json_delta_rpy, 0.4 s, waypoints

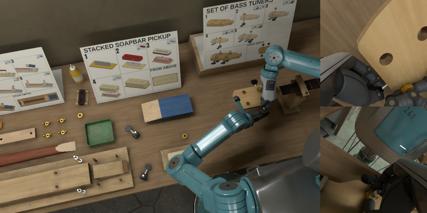R 419 -76 152, -2 2 -100, -96 28 3, 9, tips 18 29 107, 18 62 109, 6 43 74. L 372 -77 132, 18 -98 -10, 3 -9 100, 0, tips 15 -39 124, 25 -54 126, 6 -54 125. Base. Camera 56 447 1273, 36 -7 -93, -20 -98 0

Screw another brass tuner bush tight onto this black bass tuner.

{"right": {"position": {"x": 2.8, "y": -2.6, "z": -1.6}, "rotation": {"roll": -0.5, "pitch": 0.1, "yaw": -43.1}, "grip": 0.00, "thumb": {"thumb_x": 0.9, "thumb_y": 16.3, "thumb_z": -6.8}, "index": {"index_x": 2.4, "index_y": -15.9, "index_z": -8.8}, "middle": {"middle_x": 0.7, "middle_y": 0.1, "middle_z": -5.3}}, "left": {"position": {"x": 0.1, "y": -0.3, "z": 0.2}, "rotation": {"roll": 0.0, "pitch": -0.1, "yaw": 0.0}, "thumb": {"thumb_x": 0.8, "thumb_y": -13.5, "thumb_z": -5.0}, "index": {"index_x": -2.5, "index_y": 9.3, "index_z": -3.6}, "middle": {"middle_x": 0.5, "middle_y": 4.8, "middle_z": -2.3}}}
